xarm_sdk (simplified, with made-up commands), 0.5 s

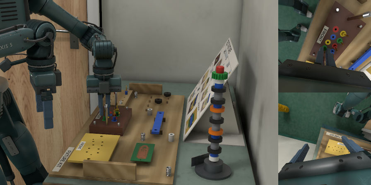R 301 -278 177, -1 0 -100, -50 87 1, 110. L 382 48 70, 0 0 -100, 97 25 0, 10. Base. Camera 669 -1205 557, -13 94 -31, 99 14 1
right.set_servo_cartesian([301.4, -277.6, 177.4, 179.6, -0.3, -150.3])
right.set_gripper_position(850)
left.set_servo_cartesian([382.1, 48.0, 69.8, 179.8, 0.2, 104.7])
left.set_gripper_position(74)
base.move(0.0, 0.0, 0.0)

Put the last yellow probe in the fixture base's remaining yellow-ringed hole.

right.set_servo_cartesian([301.2, -277.8, 177.2, 179.6, -0.3, -150.3])
left.set_servo_cartesian([366.7, 117.1, 94.8, 179.8, 0.1, 104.7])
left.set_gripper_position(121)
base.move(-0.1, 0.2, 0.0)
